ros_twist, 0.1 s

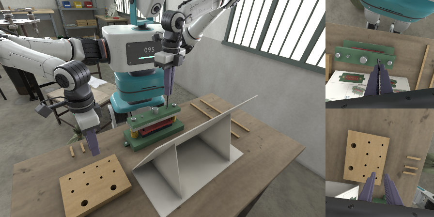R 409 -309 108, 0 -1 -100, -99 -17 0, 25. L 315 14 203, 0 0 -100, -42 91 0, 4. Base. Camera 836 -284 539, -72 38 -58, 44 90 4

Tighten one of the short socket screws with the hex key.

right_twist: {linear: {x: 0.000, y: 0.000, z: 0.000}, angular: {x: 0.00, y: 0.00, z: 0.00}}
right_gripper: {position: 0.025}
left_twist: {linear: {x: 0.000, y: -0.001, z: -0.005}, angular: {x: 0.00, y: -0.02, z: -2.20}}
left_gripper: {position: 0.000}
cmd_vel: {linear: {x: 0.000, y: 0.000}, angular: {z: 0.00}}
